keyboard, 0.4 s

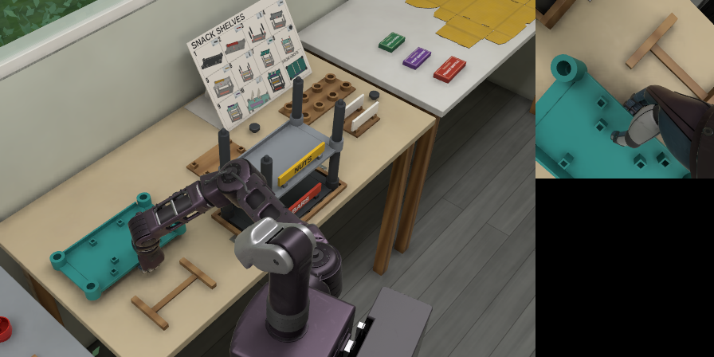R -308 1367 1090, -54 60 59, 53 79 -31, 32, tips 12 17 104, 18 62 105, 3 61 105, -10 62 102, -23 63 92. Base. Camera 1405, 0 71 70, 100 -1 0

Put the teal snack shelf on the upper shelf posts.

> d1 r4 w1 i6 e15 j4 x1 index 0 -1 0
